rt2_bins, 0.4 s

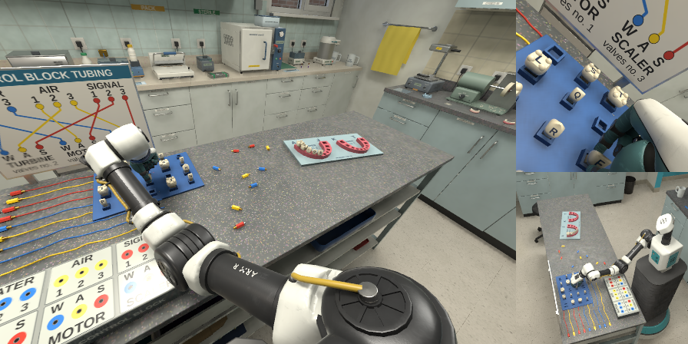R 707 -191 919, -2 -9 -100, 97 -26 0, 5, tips 15 31 125, 16 58 126, 6 43 73, -10 41 65, -21 39 59. Base. Head -46 35. Camera 100 -65 1385, 51 -58 -63, -71 -70 7

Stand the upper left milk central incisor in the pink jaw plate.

0 128 126 154 128 128 128 255 129 132 127 129 125 127 128 128 126 128 128 126 129 129 126 128 128 128 128 128
